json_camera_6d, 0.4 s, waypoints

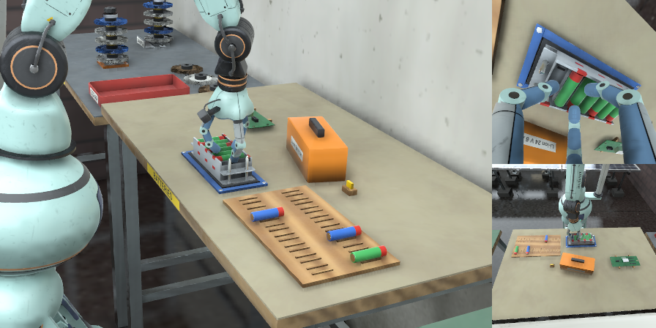R -38 -33 1525, -6 85 53, -40 -50 76, 38, tips 0 -32 147, 21 13 145, -21 13 146. Base. Camera 629, 2 -92 -39
{"arm": {"position": [-0.038, -0.033, 1.525], "rotation": [-0.913, 0.165, -0.374, -0.404, -0.504, 0.763], "gripper": 0.038, "thumb": [0.000, -0.032, 0.147], "index": [0.021, 0.013, 0.145], "middle": [-0.021, 0.013, 0.146]}, "base": [0.000, 0.000, 0.000]}

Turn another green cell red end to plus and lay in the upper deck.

{"arm": {"position": [-0.027, -0.051, 1.506], "rotation": [-0.912, 0.173, -0.371, -0.405, -0.504, 0.762], "gripper": 0.043, "thumb": [0.000, -0.026, 0.147], "index": [0.026, 0.014, 0.147], "middle": [-0.024, 0.014, 0.146]}, "base": [0.000, 0.000, 0.000]}
